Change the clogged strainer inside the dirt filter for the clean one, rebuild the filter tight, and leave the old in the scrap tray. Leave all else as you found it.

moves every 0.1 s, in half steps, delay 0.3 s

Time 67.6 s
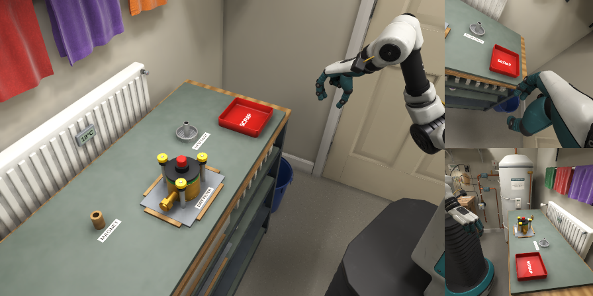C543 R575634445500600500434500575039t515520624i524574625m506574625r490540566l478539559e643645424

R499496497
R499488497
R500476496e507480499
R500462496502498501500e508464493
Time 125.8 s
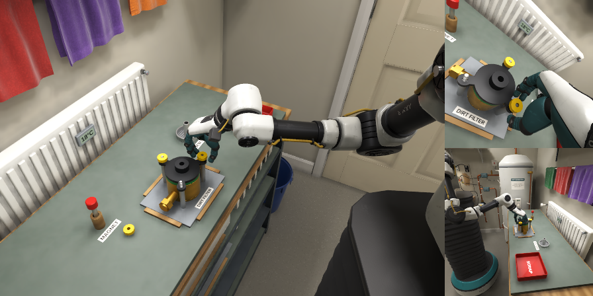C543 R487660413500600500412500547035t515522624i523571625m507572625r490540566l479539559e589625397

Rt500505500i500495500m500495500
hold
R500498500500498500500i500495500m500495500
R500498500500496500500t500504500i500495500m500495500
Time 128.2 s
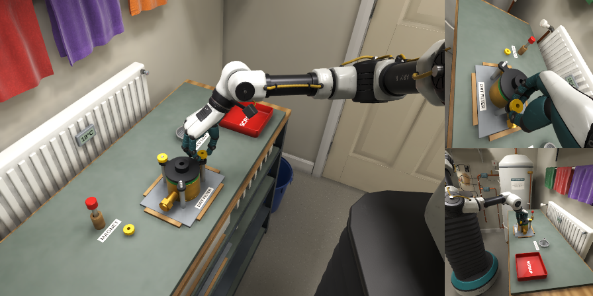C543 R487658413500600500411500455019t515529624i524563625m506564625r490542556l478542551e587603418

R480482519500520500500
R463486539500540500500
R443496562500562500500t501518494i499492497m500491496
R429508579500578500500t501517494
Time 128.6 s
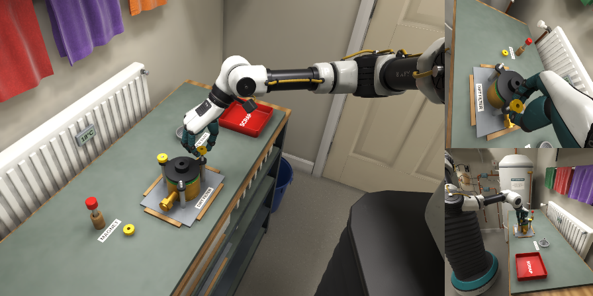C543 R485654416500600500407500462019t515529624i523562625m506563625r490543556l478542551e587602419

R422524587502586501500t500517495i499492498
R424538584503584499500t501519494
R429548575503578499500t501520494i498491497m499490496
R436554565503570499500
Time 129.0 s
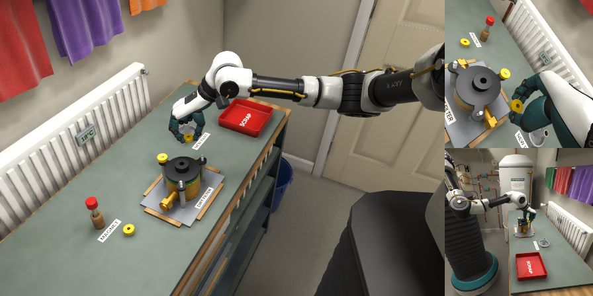C543 R473656430500600499400500506019t515529624i524562625m506563625r490543556l478542551e575614409

R448560553502558501500t501519494m500490496
R462566540502544501500
R478568524503528499500
R493564508
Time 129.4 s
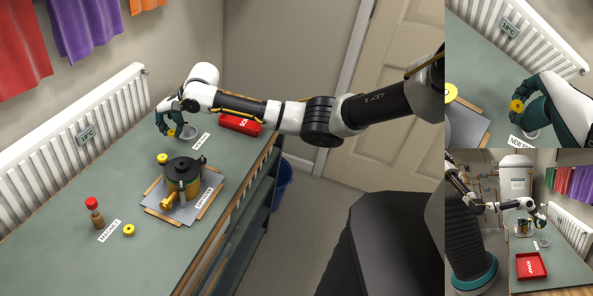C543 R460667443500600499414501551019t515529624i523562625m506564625r490543556l478542551e552618394

R501552498t501520493
R504540497
R502524497
R502512497502500501500
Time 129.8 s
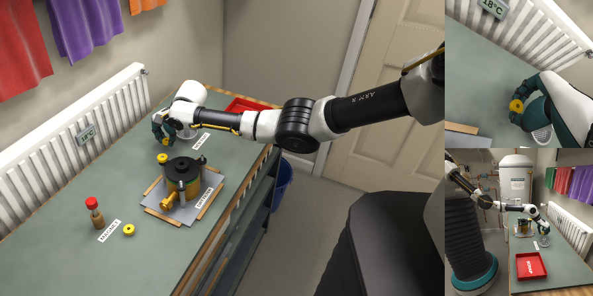C543 R457681447501600499421501562019t515529624i523562625m507564625r490543556l478542551e542615388

hold
R503498499
hold
R504496497
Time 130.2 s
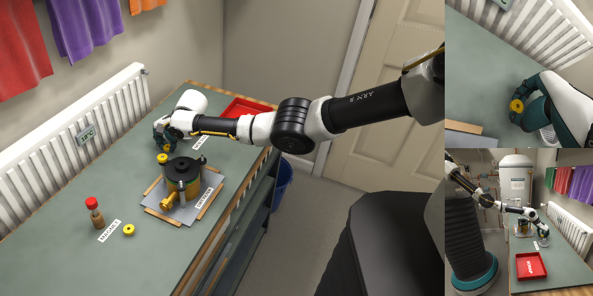C543 R457684447500600500421500562019t515529624i523562625m507564625r490543556l478542551e540614387

hold
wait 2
Rt502518495
Rt501508498i500496499m500495498
R504490497500498500500t500499500i500501500m500501500
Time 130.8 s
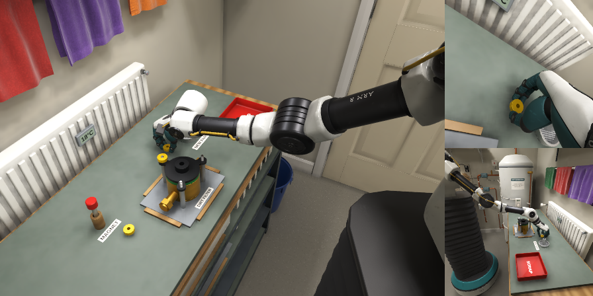C543 R457684447500600500421500562019t515529624i523562625m507564625r490543556l478542551e540614387

R504480497t500498500i500503500m500503500
R502464497t500496500i499505500m500505500
R502450497t500493500i500508500m500508500r500499502l500499501
R502432497t500495500r500498506l501498505
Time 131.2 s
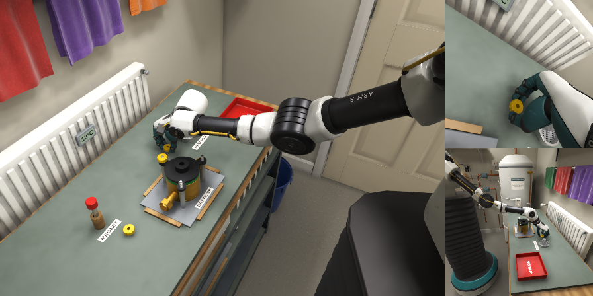C543 R457683447500600500421500561023t515527624i523564625m507565625r490543556l478542551e541614388

R503420495500504500500m500503500r500499505l500499504
R504408477500516500500r500499503l500499503
R504408452500534500500r500500502l500500502
R507422417500560500500r500500502
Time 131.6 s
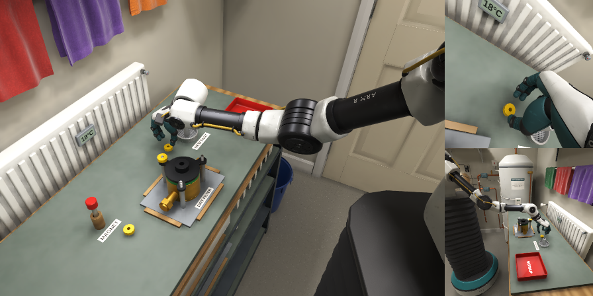C543 R457669446500600500422500563036t515522624i523572625m507573625r490541561l478540555e546616390

R508440390500580500500r500500502l501500502
R510462375500592500500r500500502
R509478377500592500500r500500502l500500502
R509496397501576498500r500500502l500500502
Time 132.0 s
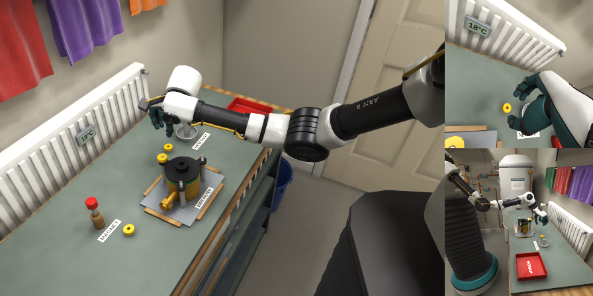C543 R459656430500600500455500589036t515521624i523572625m507573625r490541563l478540557e546621383

R506506428501554498500
R503514461499530497500r500499501
R504518484498512499500
R503520495
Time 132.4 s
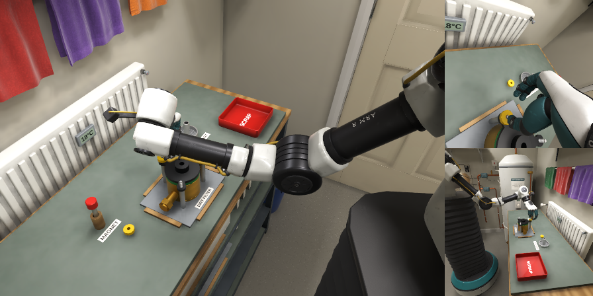C543 R460655413500600501497499600036t515521624i523572625m507573625r490541565l478539559e537622365

R502520497
R499514497
R502508497
hold
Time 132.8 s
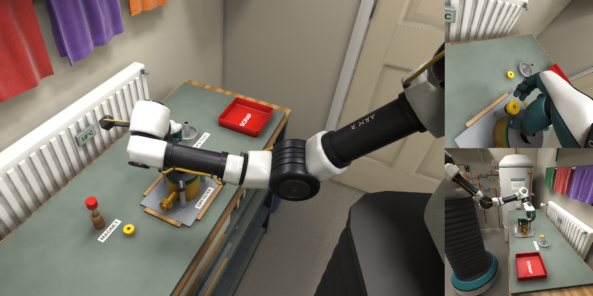C543 R460660412500600500503500600036t515521624i523572625m507573625r490540566l478539559e537622363

R501498498
hold
hold
hold
